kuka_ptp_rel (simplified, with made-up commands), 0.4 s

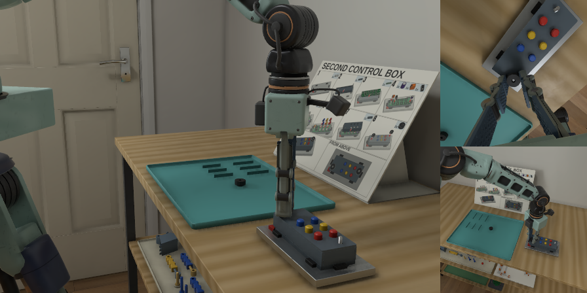R joints -31 59 -40 82 43 54 158, 607 66 68, 1 0 -100, 3 -100 0, 24. Torso joints 398. Base. Camera 708 -655 338, -28 93 -24, 96 29 0

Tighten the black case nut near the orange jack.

PTP_REL {A1 0.02, A2 -0.15, A3 0.00, A4 0.09, A5 -0.09, A6 -0.06, A7 0.13}
GRIP(33.9)
